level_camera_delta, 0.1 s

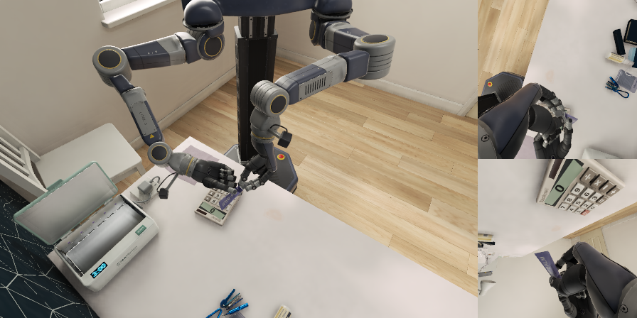R -20 592 379, 77 -22 -59, 50 78 36, 3, tips 15 32 124, 17 56 126, 7 45 62, -10 43 56, -22 42 51. L 7 564 387, -66 65 -37, -68 -73 -7, 8, tips 16 -35 125, 24 -58 126, 6 -59 125, -10 -43 57, -22 -41 52. Camera 753, -1 77 64, 100 2 0

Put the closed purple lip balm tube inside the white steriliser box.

R500500500500500500497t502516495i502483493m500500500r500500500l501499501 L500500500497503498492t497495499i499504499m500503499r500501501l501500501
